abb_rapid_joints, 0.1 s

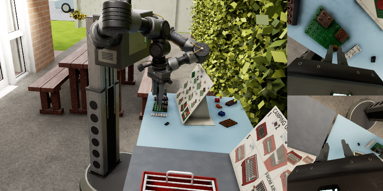R joints 122 46 -119 136 -71 11 116, 395 -300 318, 0 0 -100, -86 51 0, 41. L joints 70 3 -131 134 -72 -43 91, 216 143 48, 0 1 -100, 77 -64 0, 15. Torso joints 788. Base. Camera 844 -1342 804, -41 82 -40, 89 46 3
T_ROB_R: MoveAbsJ [122.0,46.1,-119.3,135.6,-70.9,11.3,116.1], vmax, fine, tool0;
T_ROB_R: g_MoveTo 40.6;
T_ROB_L: MoveAbsJ [70.4,2.9,-131.2,133.7,-72.4,-42.6,91.3], vmax, fine, tool0;
T_ROB_L: g_MoveTo 14.5;
Set_torso [788.4];
Set_base [0.0,0.0,0.0];

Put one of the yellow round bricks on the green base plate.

T_ROB_L: MoveAbsJ [68.7,4.1,-131.4,131.8,-71.5,-43.7,88.4], vmax, fine, tool0;
T_ROB_L: g_MoveTo 0.0;
